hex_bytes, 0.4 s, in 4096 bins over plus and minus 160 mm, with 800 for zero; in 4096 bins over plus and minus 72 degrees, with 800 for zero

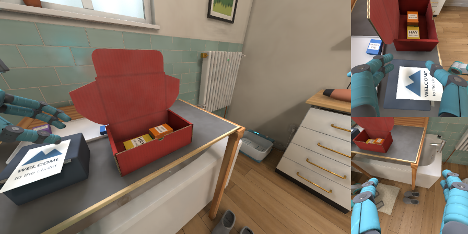R 422 44 255, -60 63 49, 63 0 77, 126, tips 0 -75 146, 12 74 147, -12 74 147. L -267 143 221, 59 72 37, 53 0 -85, 65, tips 0 42 145, 12 -40 147, -12 -40 147. Base. Head 4 27. Camera 280, 0 46 89, 100 0 0

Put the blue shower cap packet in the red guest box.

8008008008008008000008008008008008008008008008007BB39F8AF7D66E583E7B0800800800800800800800800800800800800800800
